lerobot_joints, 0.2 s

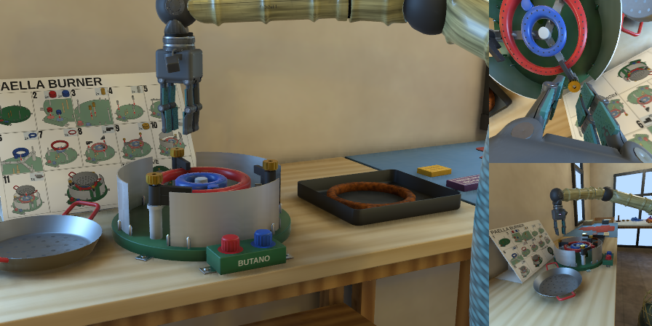R joints 111 9 73 64 115 87 -72, 882 90 165, 0 0 -100, 83 55 0, 33. Torso joints 535. Base. Camera -290 748 406, 80 -55 -24, -57 -82 0
{"j1.pos": 111.4, "j2.pos": 8.8, "j3.pos": 72.8, "j4.pos": 64.4, "j5.pos": 114.7, "j6.pos": 87.2, "j7.pos": -71.7, "grip.pos": 30, "t1.pos": 535.3, "forward.pos": 0.0, "left.pos": 0.0, "turn_left.pos": 0.0}

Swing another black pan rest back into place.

{"j1.pos": 114.4, "j2.pos": 10.6, "j3.pos": 70.3, "j4.pos": 68.8, "j5.pos": 117.4, "j6.pos": 85.7, "j7.pos": -53.2, "grip.pos": 30, "t1.pos": 535.4, "forward.pos": 0.0, "left.pos": 0.0, "turn_left.pos": 0.0}
